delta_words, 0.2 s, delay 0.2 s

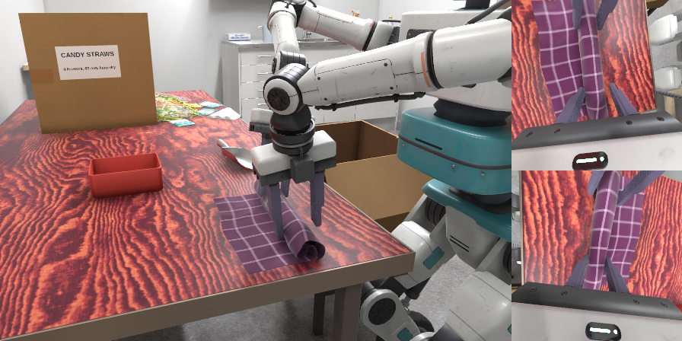R 36 347 801, -13 96 -25, -94 -20 -26, 39. L 73 348 653, 10 97 24, 95 -16 27, 61. Camera 385, 0 35 94, 100 1 0

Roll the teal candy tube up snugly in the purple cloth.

R left 5 down 3 near 2 tipaway 7 tipright 29 close 2 L right 9 down 1 away 3 tipnear 7 tipleft 26
